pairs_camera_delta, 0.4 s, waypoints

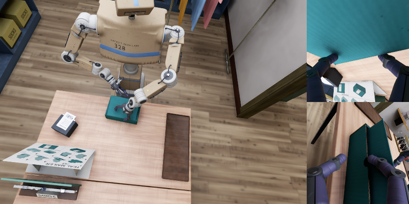R -208 -40 1358, 64 72 25, -4 36 -93, 41, tips 0 -31 146, 0 27 146. L -239 93 1270, -55 39 74, 65 75 8, 78, tips 0 48 146, 0 -47 146. Base. Camera 1303, 13 -42 -90

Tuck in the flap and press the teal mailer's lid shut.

R: position x=-3 y=+1 z=-1 rotation rx=+0.9 ry=-0.2 rz=-0.1 grip=+10 thumb thumb_x=+0 thumb_y=+0 thumb_z=+0 index index_x=+0 index_y=+10 index_z=+1 | L: position x=+2 y=-1 z=+4 rotation rx=-1.0 ry=+1.4 rz=-1.1 grip=+2 thumb thumb_x=+0 thumb_y=-1 thumb_z=+0 index index_x=+0 index_y=-2 index_z=+0 | base forward=+0 left=+0 turn_left=+0.0
